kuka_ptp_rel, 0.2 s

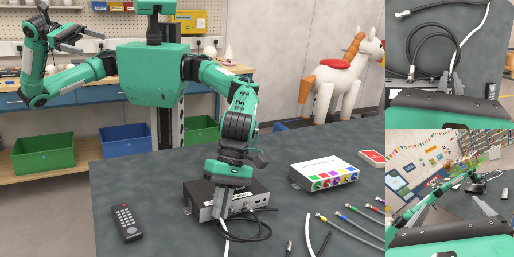R joints 74 26 -32 101 -73 66 2, 564 -12 378, 4 98 -19, 95 -10 -31, 110. L joints 88 37 -80 38 87 -68 38, 865 481 41, 43 -8 -90, 55 -77 33, 11. Torso joints 506. Camera 1405 548 492, -89 -23 -40, -25 97 1

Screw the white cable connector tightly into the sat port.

R: PTP_REL {A1 -0.08, A2 0.04, A3 0.03, A4 0.00, A5 0.04, A6 0.01, A7 -0.07}
L: PTP_REL {A1 -4.71, A2 3.17, A3 8.19, A4 0.70, A5 8.84, A6 4.03, A7 -5.41}
L: GRIP(7.6)
